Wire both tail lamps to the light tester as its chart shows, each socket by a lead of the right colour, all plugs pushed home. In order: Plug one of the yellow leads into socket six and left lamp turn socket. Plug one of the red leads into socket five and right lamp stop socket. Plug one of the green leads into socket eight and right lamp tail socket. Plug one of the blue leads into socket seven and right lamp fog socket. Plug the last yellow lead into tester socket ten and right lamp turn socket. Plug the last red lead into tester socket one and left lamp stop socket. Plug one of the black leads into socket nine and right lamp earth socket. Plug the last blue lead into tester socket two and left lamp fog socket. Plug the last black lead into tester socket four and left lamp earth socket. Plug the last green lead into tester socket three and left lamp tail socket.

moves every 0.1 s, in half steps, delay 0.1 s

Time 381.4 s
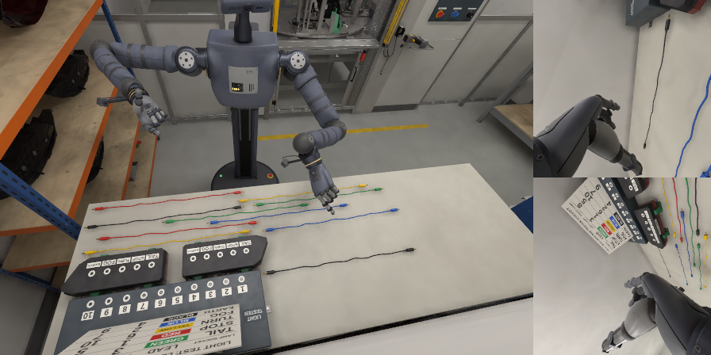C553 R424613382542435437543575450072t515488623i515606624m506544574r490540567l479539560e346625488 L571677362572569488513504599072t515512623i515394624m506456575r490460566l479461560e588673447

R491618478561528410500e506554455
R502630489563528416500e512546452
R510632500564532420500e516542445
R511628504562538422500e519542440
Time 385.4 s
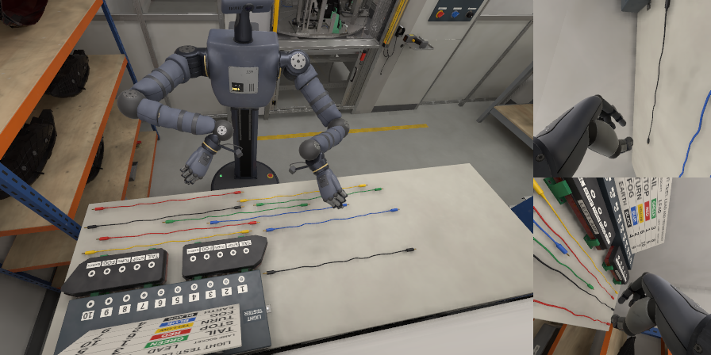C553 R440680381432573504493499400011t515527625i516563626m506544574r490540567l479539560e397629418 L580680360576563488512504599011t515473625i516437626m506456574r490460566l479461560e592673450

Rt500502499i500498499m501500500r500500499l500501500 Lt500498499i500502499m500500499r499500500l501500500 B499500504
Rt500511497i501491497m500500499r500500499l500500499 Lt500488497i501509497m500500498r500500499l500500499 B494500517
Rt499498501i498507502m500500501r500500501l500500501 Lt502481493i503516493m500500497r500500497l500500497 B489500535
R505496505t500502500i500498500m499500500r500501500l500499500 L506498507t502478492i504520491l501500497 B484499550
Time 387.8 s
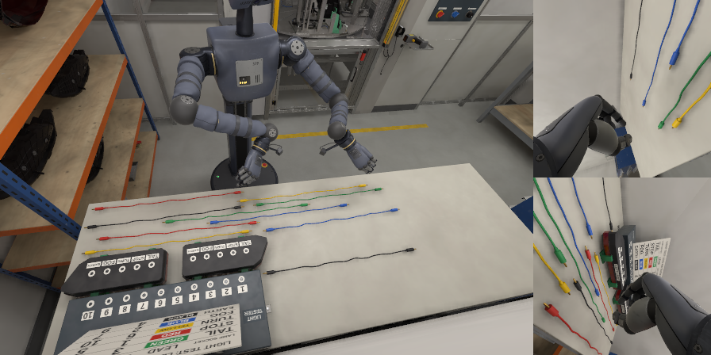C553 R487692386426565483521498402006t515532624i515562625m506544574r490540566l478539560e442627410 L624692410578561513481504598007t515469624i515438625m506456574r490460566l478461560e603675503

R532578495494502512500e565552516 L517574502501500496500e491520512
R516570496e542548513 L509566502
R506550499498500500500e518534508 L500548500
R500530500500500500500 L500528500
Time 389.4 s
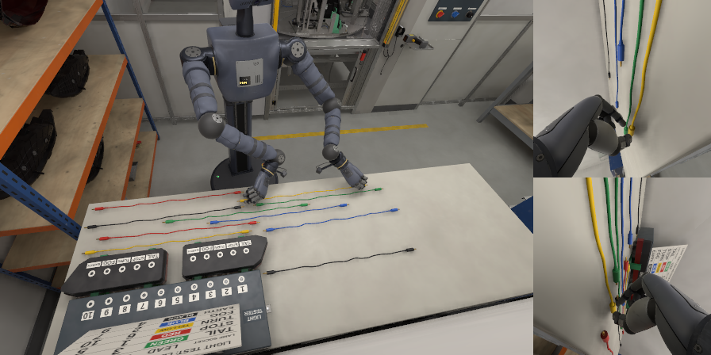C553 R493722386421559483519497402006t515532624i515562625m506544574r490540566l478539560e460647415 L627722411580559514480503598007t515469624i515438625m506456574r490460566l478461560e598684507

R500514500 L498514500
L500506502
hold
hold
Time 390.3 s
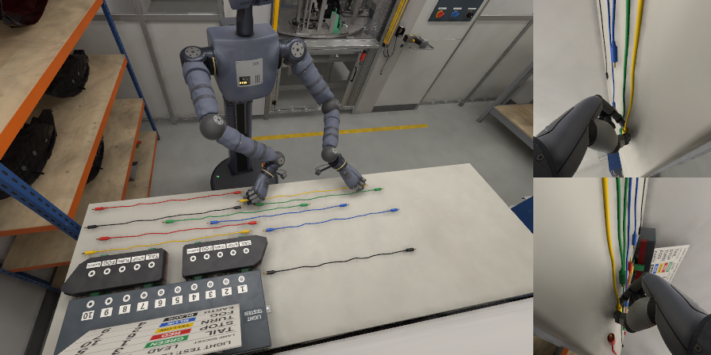C553 R493724386421559482519496402003t514534624i515560626m506544574r490540566l478539560e461649416 L626724411580559514481504598002t514465624i516439626m506456574r490460566l478461560e596685507

Rt501505499i501493498m500500499r500500499l501500499 Lt502493497i501508497m500500498r500500498l501500498
Rt502509497i502489496m500500497r500500497l501500497 Lt502488496i502512495m500500497r500500497
Rt502512496i502486495 Lt502487496i502513495m500500497r500500497l501500497
Rm500500497r500500497l501500497 Lm500500497r500500497
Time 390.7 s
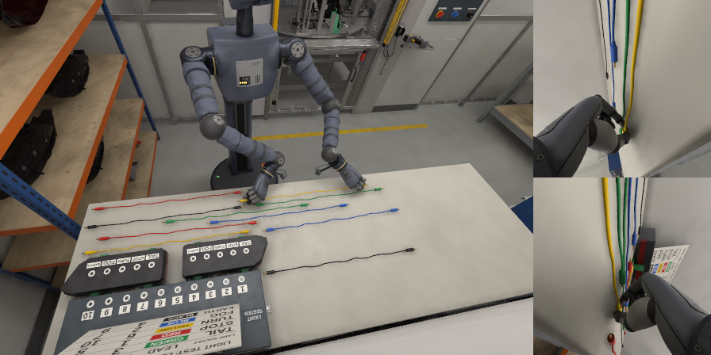C553 R493724386421559482519496402001t514535624i516559626m506544573r490540565l479539558e461649416 L626724411580559513481504598001t514464624i516441626m506456573r490460564l479461558e596685507

Rt502512496i503486495m500500497r500500497l501501497 Lm500500497r500500497l501500497
Rm500500497r500500497 Lm500500497r500500497
Rm500500497r500500497l500500498 Lm500500497r500500497l500500498
Rm500500497r500500497l500500498 Lm500500497r500500497l500500498
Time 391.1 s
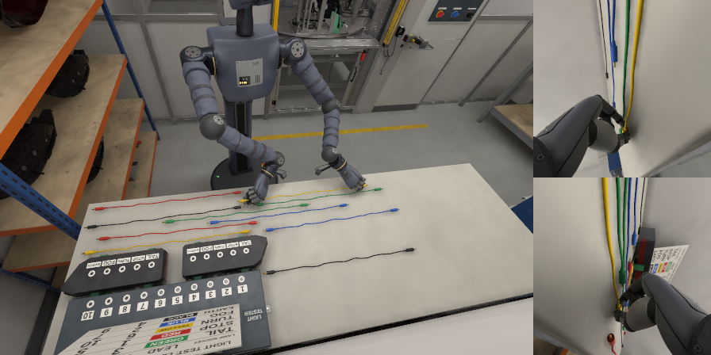C553 R493724386421558482519496402000t514536624i516559626m506544569r490540561l479540555e461649416 L626724411580559513481504598000t514463624i516441625m506456569r490460561l479461555e596685507

R500504502t502513496i502483494m500500497 Lt503486495i503515495m500500497l500500498
R500500502t502515495i502482493m500500497r500501498l500501498 L500498500t503484495i503516494m500500497r500499498l500499498
R500492502i503482493m500500497e501488498 L500492500t503484494m500500497
R502476500t502516494l500501499 L498478500t502484494i502517493l500499499
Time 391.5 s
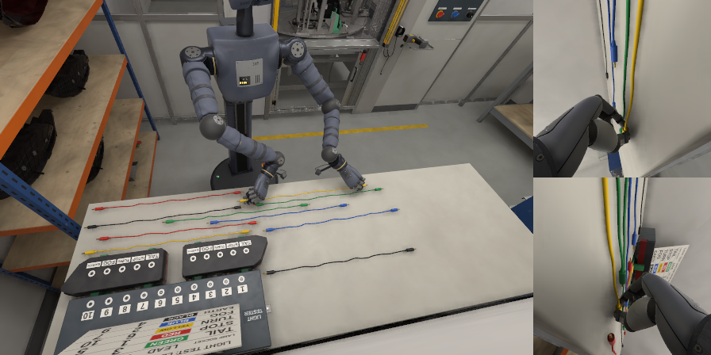C553 R493724386421559482519496402000t514536624i516558626m506544566r490540558l479540552e461649416 L626724411580559514481504598000t514463624i516441625m507455565r491460558l479460552e597685507

R506462499500500498500t502511497i502488496m500501498r499501499l500501499 L496460499498498500500t501490497i501512496m500499498r499499499l500499499
R508448500501502494500t501507498i501492497 L490446500495496505500t501494498i501508498
R512436499501502487500r500501499 L486436501490494510500r499498499l500499500e514484499
R516430496502502481500r500502500 L484430504485488516500m500501501e514482499
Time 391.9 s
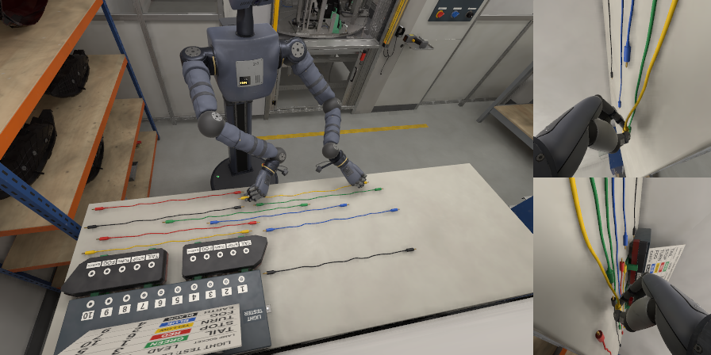C553 R495717386422560483519496402001t514535624i516558626m507545563r490541557l478541551e460644415 L625717411578561514479505598001t514464624i516441626m507455563r490459557l478459551e598684507

R517428494502504475500m500500501l500500501 L485426506482484521500e507488496
R517426492502504473500 L483426506481484523500
R515426493502504473500 L483428506479484523500
R517428494502504473500e468456493 L483428508479484523500e501498496
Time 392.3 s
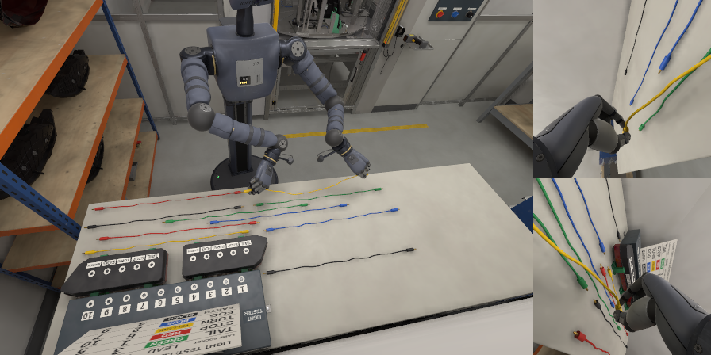C553 R499701385434573485516494401002t514535624i516558625m507545564r490543557l478541551e453633412 L621701412567573512468514594001t514464624i516441626m507456563r490458556l478458551e600681507

R521430493504504472500e470458495 L481428508479484523500e501492487
R530436489503504470500e477468497 L474434510479482523500
R540444485503504469500 L466444512479482523500
R555454481503504467500 L454454515479484523500t501491497
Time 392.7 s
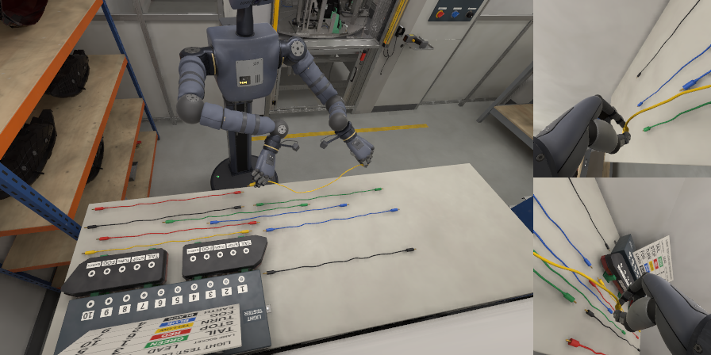C553 R504687383451586488512493401002t514535624i516558625m507545564r490543557l478541552e447625410 L616686414551586506454522586001t514464624i516441626m507456564r490457556l478458551e600680504

R568462476503504467500 L446462517479484523500t501490497i502510497
R573468477503504467500t502509498 L447470518481484523500t501492498i502508497m500499499
R567472480501504469500t502510497i502489497m500500499r500500499 L451474518482486521500t501490497i502510496
R550480484501502477500t502512496i502488496l500500499 L460480513487488515500t501488496i501512496
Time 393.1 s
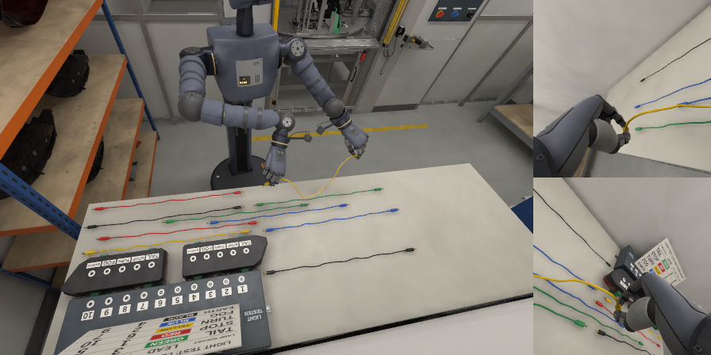C553 R519678378474596492507493400002t514535624i516558625m507545564r490543557l478541552e449624411 L605678418535594497439525575001t514464624i516441626m507455563r490457556l478458551e596683501

R530488489501500485500t502514495i503486495 L474488510492492510500t501490497i501509497l500500499
R513494495500500492500t502512496i502488496 L489494505t501492498i501508498
R504498499t501507498i501492498 L496498501i501507498
Lm500500501l501500500
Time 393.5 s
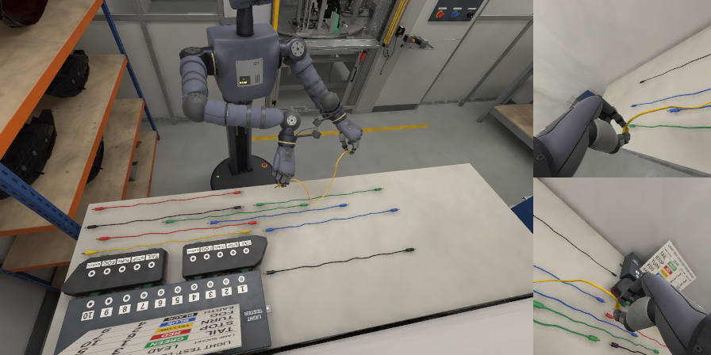C553 R527675376486599493505493400001t515536624i517558626m507545563r490543556l478541551e452625411 L598675420527596492433525570001t514464624i516441625m507455563r490457556l478458551e593685499

Ll501500501
Ri501491497m500500501l501500501
B499500499
B492500493
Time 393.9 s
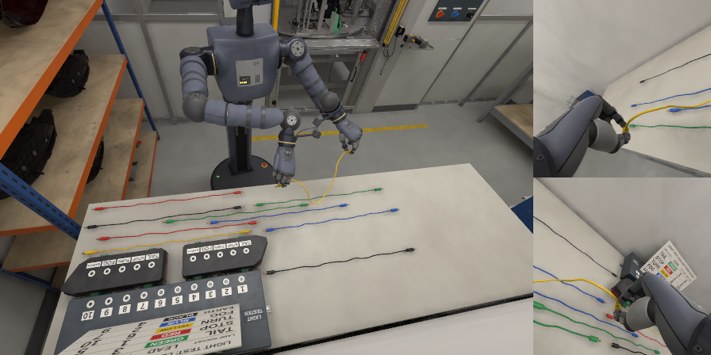C553 R527675376486599492505493400001t515535624i516558626m507545563r490543556l478541551e452625411 L598675420527596492433525570001t514464624i516441626m507455563r490457556l478458551e593685499

B480500480
R495496505 B466501467
R490492509 L492492508 B455502456
L490492509 B446502448
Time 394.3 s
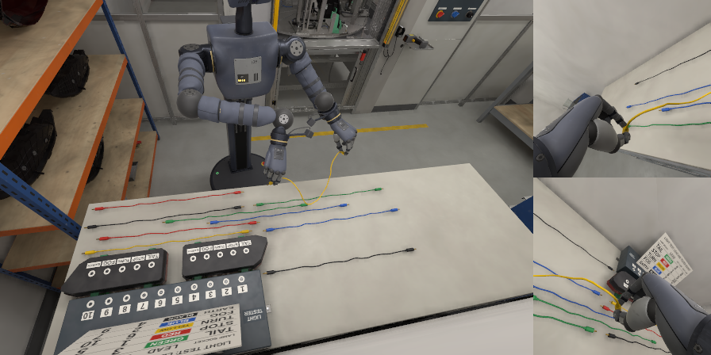C553 R517676380485599494499494400002t515535624i516558626m507545564r490543556l478541551e443625421 L590676420526596491437524574001t514464624i516441626m507455563r489457556l478458551e588685501

B442503444
B441503443
B445503447
B452502454
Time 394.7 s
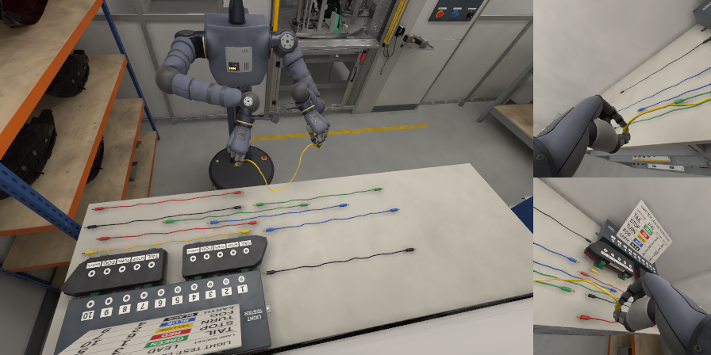C553 R483675401485599496482493402002t515535624i516558626m507545564r490543556l478541551e418625453 L562675428525596486451525583001t514464624i516441626m507455563r489457556l478458551e575685506

B462501464
B475501476
R505504495 L505504495 B489500489
L506506492 B502500497
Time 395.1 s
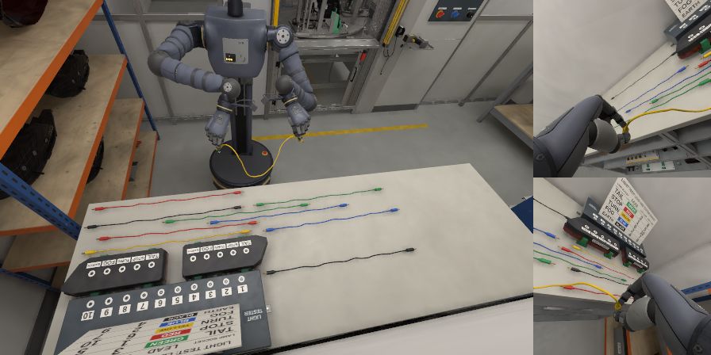C553 R464674419484599497471492405002t515535624i516558626m507545564r490543556l478541551e405625477 L545674437523596483461526588001t514464624i516441626m507455563r489457556l478458551e567685512

B513500496
B523500490
B532500486
L495500497 B540500483
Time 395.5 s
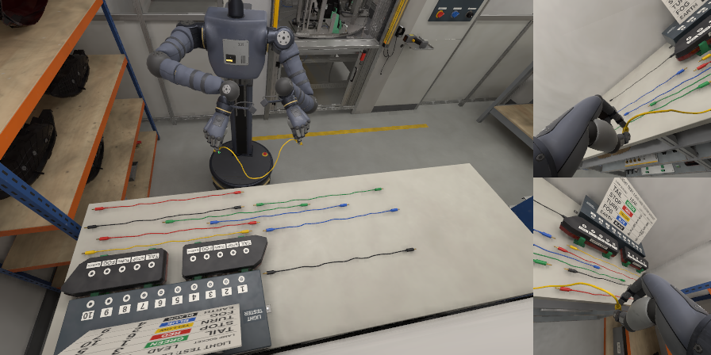C553 R463675414484599497470493405002t515535624i516558626m507545564r490543556l478541551e404625473 L545675431523596483461525589001t514464624i516441626m507455563r489457556l478458551e567685507

B547499480
R501502496 B553499478
R499502496 B559499479
B563499478
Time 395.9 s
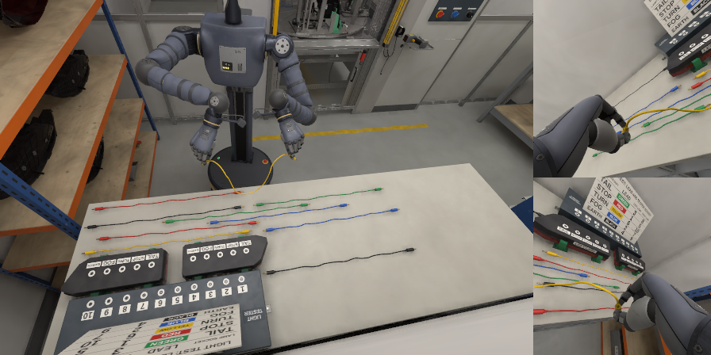C553 R453675395484599498465493407002t515535624i516558626m507545564r490543556l478541551e398625457 L536675407522596481467525591001t514464624i516441626m507455563r489457556l478458551e562685481

B566498475
L498500499 B567498475
B568498477
B566499477
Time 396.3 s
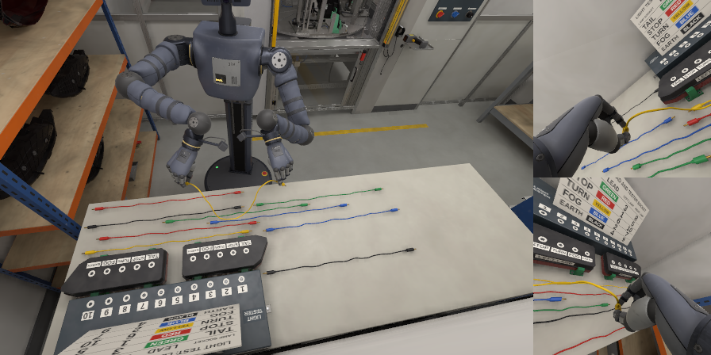C553 R439675368484599500458493410002t515535624i516558626m507545564r490543556l478541551e388625434 L522675373520596480473525593001t514464624i516441626m507455563r489457556l478458551e554685446

B564499477
B560499478
B554499480
B548499483
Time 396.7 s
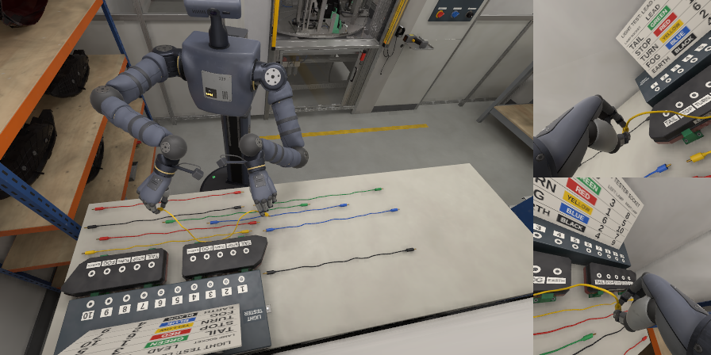C553 R423675342484599501452493413002t515535624i516558626m507545564r490543556l478541551e378625412 L507675342519596479480525595001t514464624i516441626m507455563r489457556l478458551e544685413

B541499485
B533499488
B524499492
B514500496
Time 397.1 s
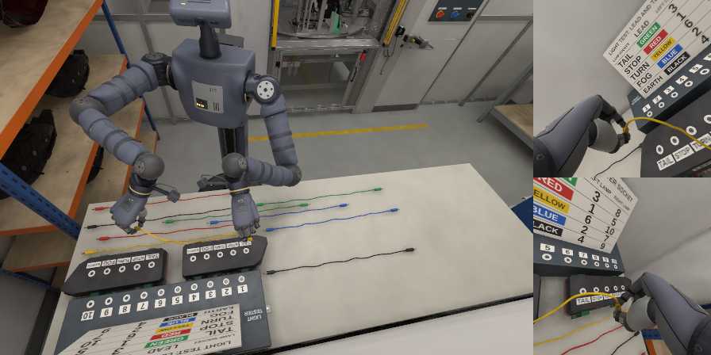C553 R411676326484599502447493415002t515535624i516558626m507545564r490543556l478541551e370625399 L495675322518596478485525596001t514464624i516441626m507455563r489457556l478458551e536685391

R503496505 L503496505
hold
hold
hold
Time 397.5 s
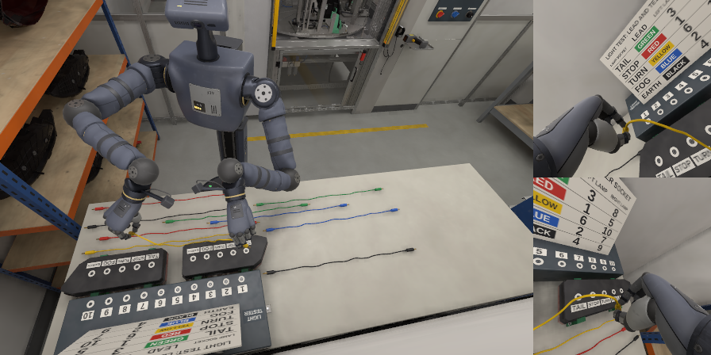C553 R410675323484599502447493416002t515535624i516558626m507545564r490543556l478541551e368625396 L493675318518596478485525596001t514464624i516441626m507455563r489457556l478458551e534685387

hold
hold
hold
hold
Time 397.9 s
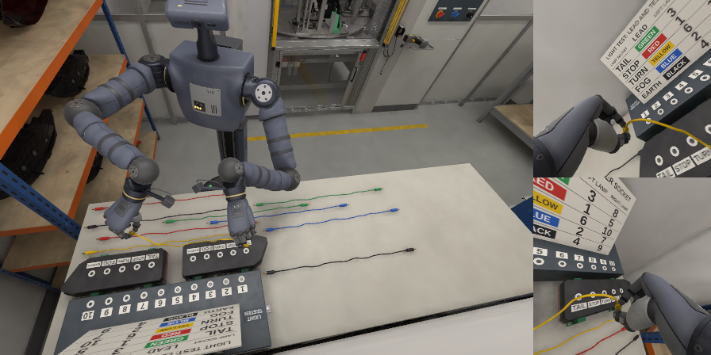C553 R410675323484599502447493416002t515535624i516558626m507545564r490543556l478541551e368625396 L493675318518596478485525596001t514464624i516441626m507455563r489457556l478458551e534685387

R503500497497500497500 L497500505499498504500
R507502488496502491500 L494502510498494511500
R512502481493502485500 L488502517498490517500
R518500473487502480500 L483502522497488523500
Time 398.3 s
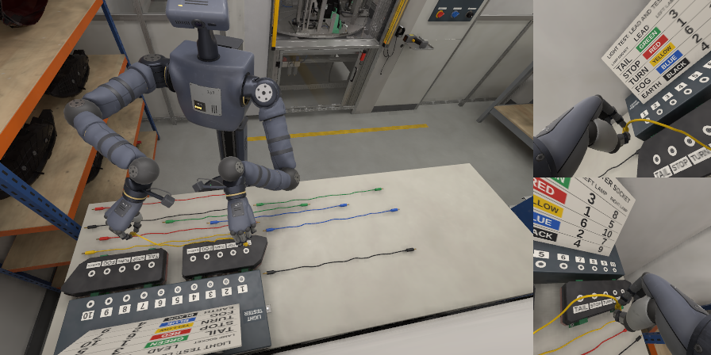C553 R411675322487599500446493416002t515535624i516558626m507545564r490543556l478541551e368626396 L492675320515596477482525595001t514464624i516441626m507455563r489457556l478458551e534686388

R522502470484504475500 L482502529497486530500
R523504468484504473500 L481504531497484531500
R523502466484504473500 L480504529495484530500
R523504466484504475500 L480506529495484530500
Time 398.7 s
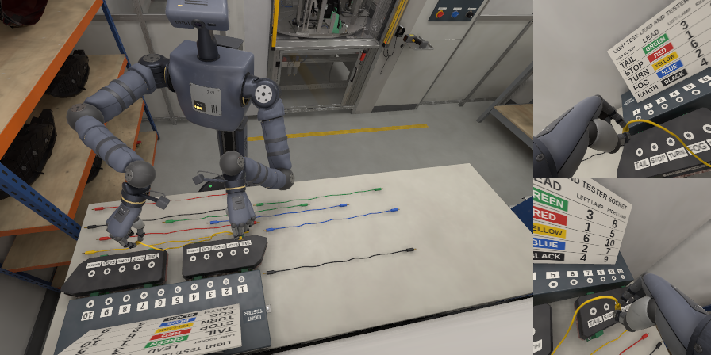C553 R416676315504599490443494418002t515535624i516558626m507545564r490543556l478541551e368630396 L488676325497597476468522592001t514464624i516441626m507455563r489457556l478458551e529691392

R523504466484504475500i501492497 L479506532497484531500
R523504468484504473500t501509497i501491497 L479504532497484531500
R525504467484504473500t501508498i501492498e504518499 L478504530495484532500
R523506466484504473500t501510497i502491497 L478506530495484532500
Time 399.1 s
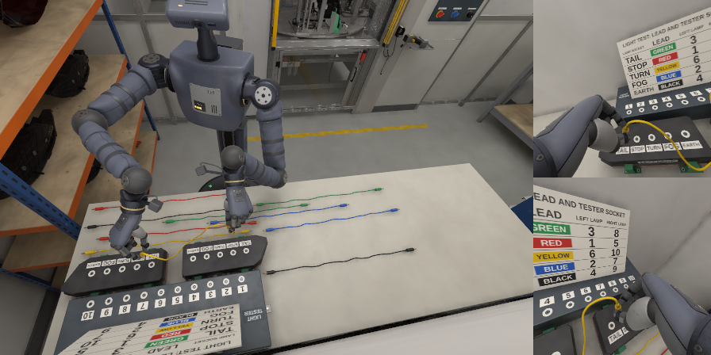C553 R422677307523595478440496420002t515535624i516558626m507545564r490543556l478541551e369635396 L482677332477593471452515586001t514464624i516441626m507455563r489457556l478458551e523698399

R525504466484504473500t501509497m500500499 L481506531497484530500
R525508467484504475500t501510497i502489496 L482508527497484530500e478522540
R521518466487502478500t501509497i501491497l500500499 L485510514498488525500e487516534
R516530463490502484500t501510497i501490497 L490512500498492519500e501508520
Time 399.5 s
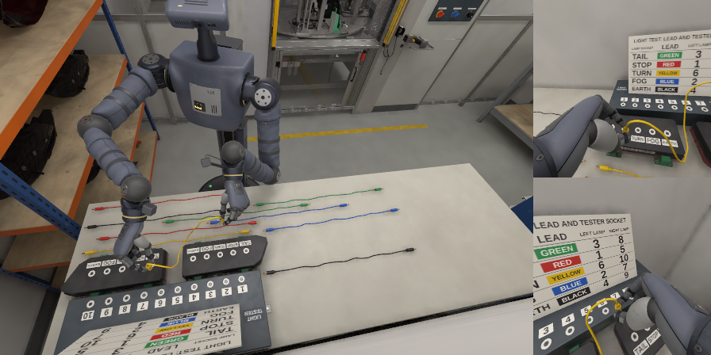C553 R428678299540585466437499423001t515535624i517558626m507545563r490543556l478541551e371640396 L477678338460584464439505579001t514464624i516441626m507455563r489457556l478458551e517704408

R514544462494502491500t501512496i501488496 L498512482498494511500e510502506
R510552465t502514496i502486495 L505514468
R506550474t502515495i502485494 L506510472
R503540485t503517494i503483493 L502506483
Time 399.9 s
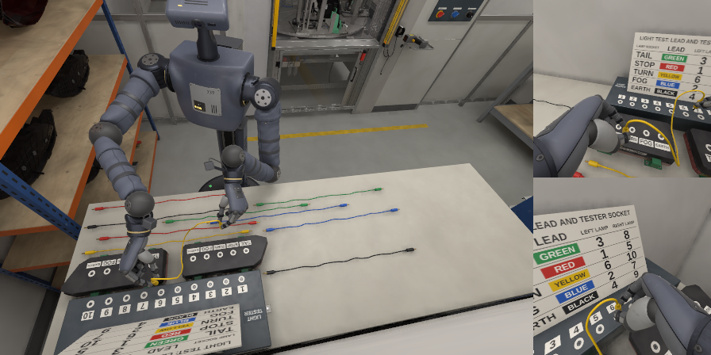C553 R431686291546580462436500423001t514536624i516558626m507545563r490543556l478541551e378646394 L476680335454580461435500576001t514464624i516441626m507455563r489457556l478458551e518705410

R501526494t502514495i502486495 L501502494
R500512500t501509497i501491497
Rt501507498i500493498
R500502500500500498500l500500501
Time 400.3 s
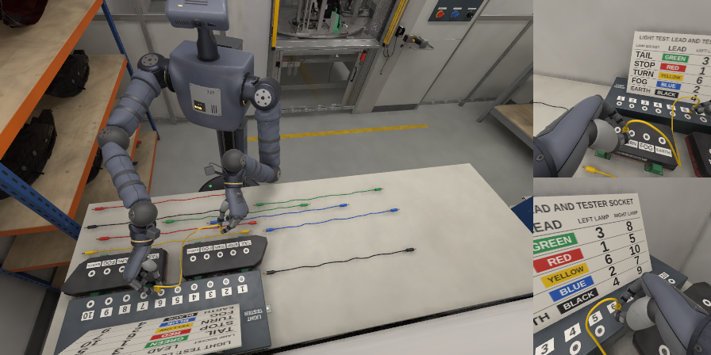C553 R432693289546580462436500423001t514536624i516558626m507545563r490543556l478541551e381649394 L477681332454580461436500576001t514464624i516441626m507455563r489457556l478458551e518704410

R500500500
Ri501492497m500500501
hold
R498502500
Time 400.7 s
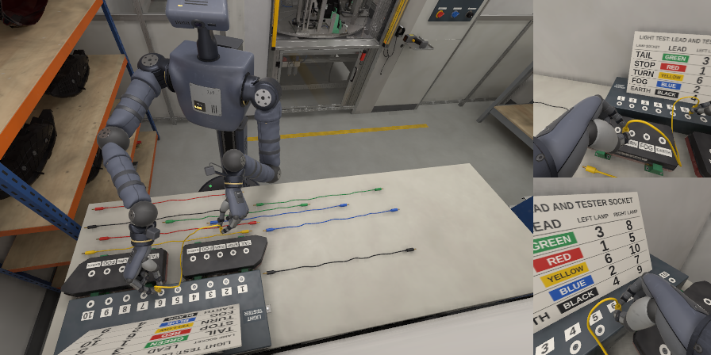C553 R432693289547580462436501423001t514535624i516558626m507545563r490543556l478541551e381649394 L477681332454580461436500576001t514464624i516441626m507455563r489457556l478458551e518704410

R498506499
R498512499
R500514500
R498512500
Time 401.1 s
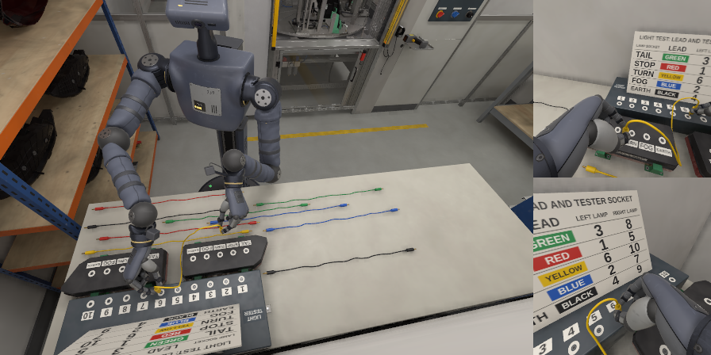C553 R431694288547580462436501423002t514535624i516558625m507545564r490543556l478541551e381650394 L477681332454580461436500576001t514464624i516441626m507455563r489457556l478458551e518704410

R500508500
R500504500
hold
hold
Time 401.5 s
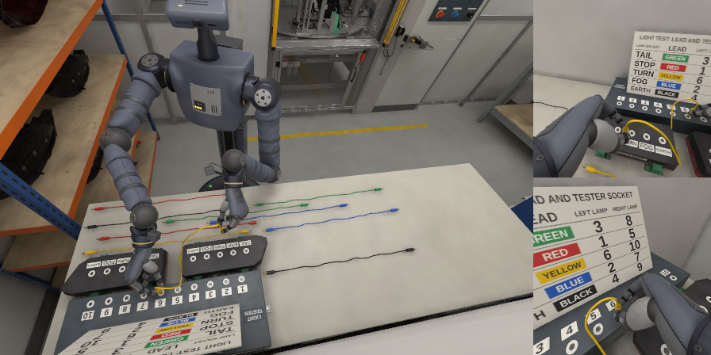C553 R431696288547579461436500423002t515535624i516558625m507545564r490543556l478541551e382651394 L477681332454580461436500576001t514464624i516441626m507455563r489457556l478458551e518704410

R500504500t501513496i502488496r500500501
R500508500t502517494i503484494l501500500
R500510500t502519493i503482493
R500510500t502522491i504479491m500500499r500500499
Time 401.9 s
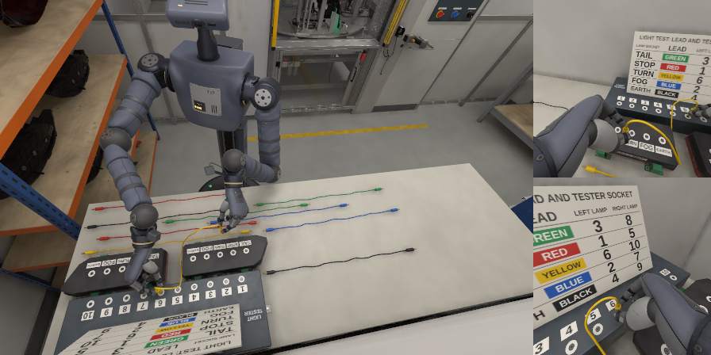C553 R431697288547579461436500423001t515536624i516558625m507545564r490543557l478541551e382651394 L477681333454580461436500576001t514464624i516441626m507455563r489457556l478458551e518704410

R500510500t503525490i505475489
Rt503527487i506472486 L500500498
Rt503530485i506469484
Rt504533483i507466482
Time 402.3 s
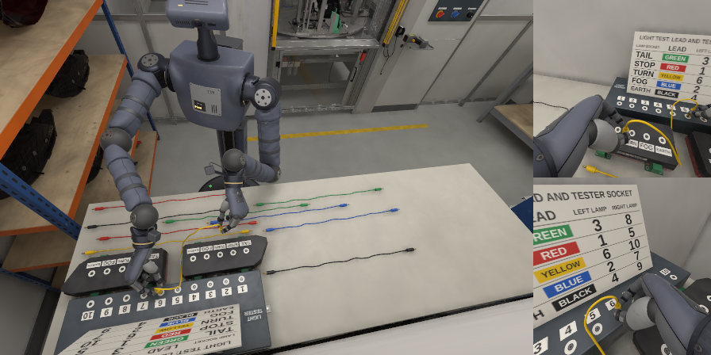C553 R431697288547579461436500423000t515537624i516557625m507545563r490543556l478541551e382652395 L477681333454580461436500576001t514464624i516441626m507455563r489457556l478458551e518704410

Ri507466481
R502506500
R502508500
R502514500
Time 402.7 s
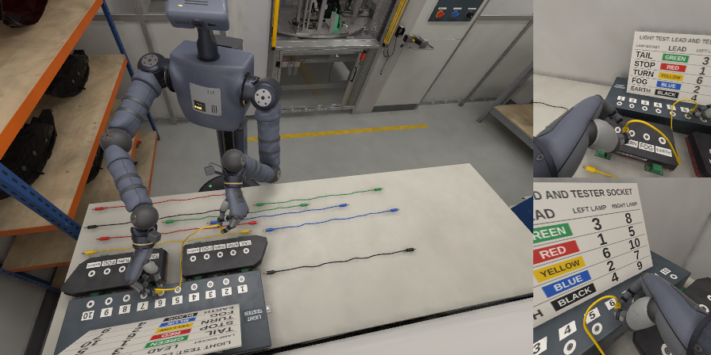C553 R431698288547579461436500423000t515537624i516557625m507545563r490543556l478541551e382652395 L477681332454580461436500576001t514464624i516441626m507455563r489457556l478458551e518704409

R502520500
R502526500
R502532500e508506500
R502534500 L499502496500500502500
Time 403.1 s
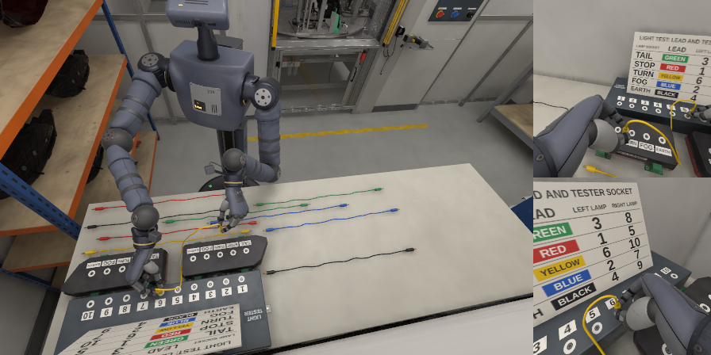C553 R431699288547579461436500423000t516537623i516557625m507545563r490543556l478541551e383653395 L477681333454580461436500576001t514464624i516441626m507455563r489457556l478458551e518704410

R501536498
R501530498
hold
hold
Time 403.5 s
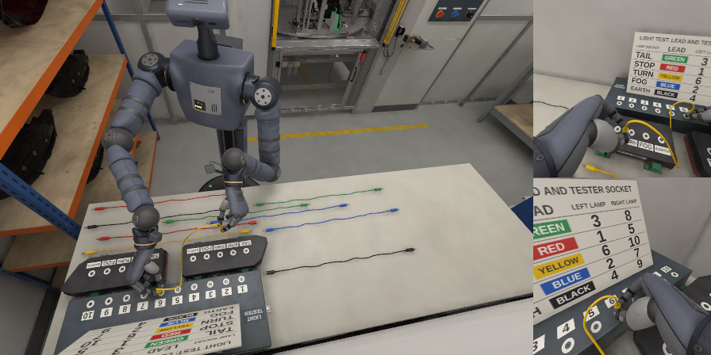C553 R431700289547579460436499423000t516537624i516557625m507545563r490543556l478541551e383653395 L476681333453579461436500576001t514464624i516441626m507455563r489457556l478458551e518704410

R501524498
R502518500t502525489i504474487
R500508500502500501500t500509497i501490497
R500498502500500500500t500499500i500501500 L501502496
R500494502t500498500i499502500
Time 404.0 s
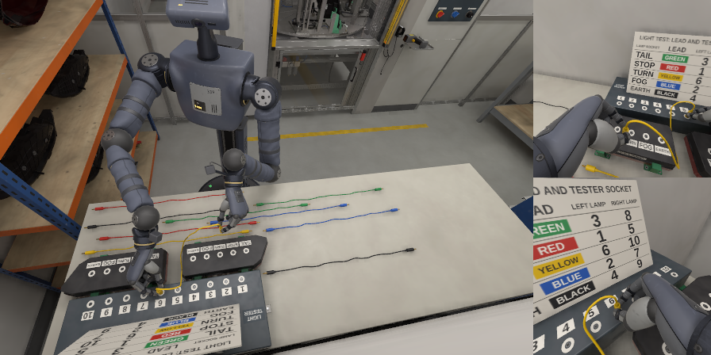C553 R431700289547579461436500423000t516537624i517557626m507545563r490543556l478541551e382653395 L477681333453579461436499576001t514464624i516441626m507455563r489457556l478458551e518704410

R500492502t501497500i500503500
R497484505
R494476508
R488464511500498502500t500499500m500500501r500500501l500500501 L500502498500498500500
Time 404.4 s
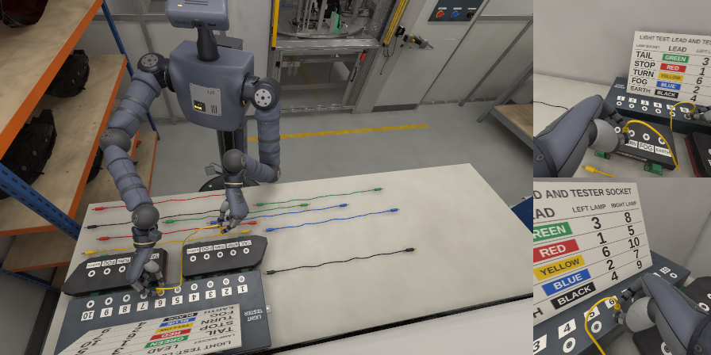C553 R431698289547579460436500423005t517533624i516561626m507545563r490543556l478541551e380652395 L477681332453580461436499576001t514464624i516441626m507455563r489457556l478458551e518704410

R483454516501498506500t499499500i499501499m500498504r500499502e467470501 L499504494500496500500
R482450521505496513500m500497506r500498506l500498505 L497508486500490500500
R483452524509492521500i499501500m500500505r500499503l500499503 L495512481500484498500
R484460530511490528500m500500504r500497504 L495516477500480498500e495496487
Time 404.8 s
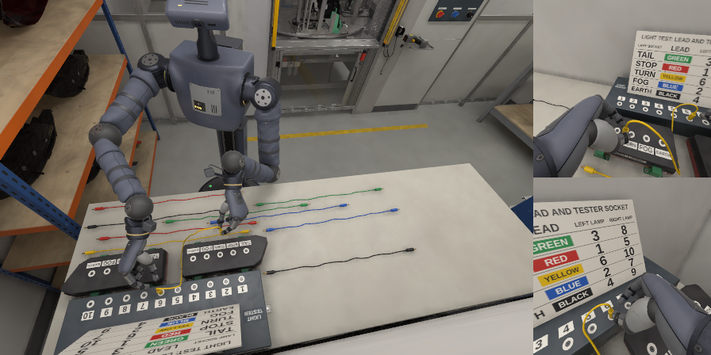C553 R428689293543582462437498422005t516532624i516562625m507543567r490542559l478541553e374646395 L476682331455580460433499574001t514464624i516441626m507455563r489457556l478458551e517704410

R481466533512490532500r500498503l501499503 L494520475500478500500e506492480
R482476537514488534500t499499501m499500502r500499503 L494524475500478500500e497494486
R480484539514488534500m499500502r500500502l501499503 L495526479500478500500e485500495
R478488540514490534500m500500502l500500502 L494526483498480500500
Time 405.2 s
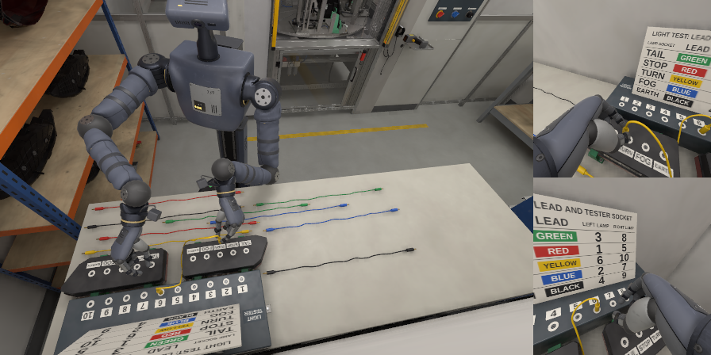C553 R423682300526593473445491417006t516532624i515563626m507543571r490539564l479539557e370638395 L476687325462580453422500562001t514464624i516441626m507455563r489457556l478458551e516703406

R480492537513490530500m500500502r500501501 L494528485500482500500
R486494528509492522500m500500502r500501501 L495530489500486500500
R490498519506496515500 L498528492500492500500
R496498509m500501501 L499522496500496500500
